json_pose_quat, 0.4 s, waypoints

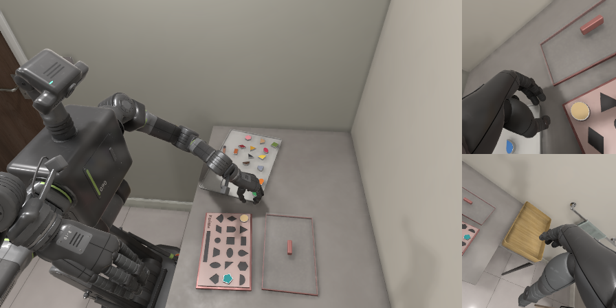R 313 -340 498, 0 0 -100, 100 0 0, 96, tips 15 -12 123, 21 106 124, 4 106 125, -13 107 122, -28 104 102. L 483 172 65, 0 0 -100, -98 -20 0, 25, tips 15 -26 124, 24 -67 125, 7 -67 125, -10 -40 66, -22 -39 59. Base. Camera 590 -538 1019, -17 70 -70, 98 19 -4
{"right": {"position": [0.313, -0.340, 0.498], "rotation": [0.000, -0.707, -0.707, -0.001], "gripper": 0.096, "thumb": [0.015, -0.012, 0.123], "index": [0.021, 0.106, 0.124], "middle": [0.004, 0.106, 0.125], "ring": [-0.013, 0.107, 0.122], "little": [-0.028, 0.104, 0.102]}, "left": {"position": [0.483, 0.172, 0.065], "rotation": [0.002, 0.775, -0.632, 0.000], "gripper": 0.025, "thumb": [0.015, -0.026, 0.124], "index": [0.024, -0.067, 0.125], "middle": [0.007, -0.067, 0.125], "ring": [-0.010, -0.040, 0.066], "little": [-0.022, -0.039, 0.059]}, "base": [0.000, 0.000, 0.000]}

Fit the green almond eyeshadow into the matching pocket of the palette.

{"left": {"position": [0.490, 0.244, 0.046], "rotation": [-0.001, 0.830, -0.558, 0.001], "gripper": 0.026, "middle": [0.006, -0.067, 0.125], "little": [-0.021, -0.038, 0.060]}}
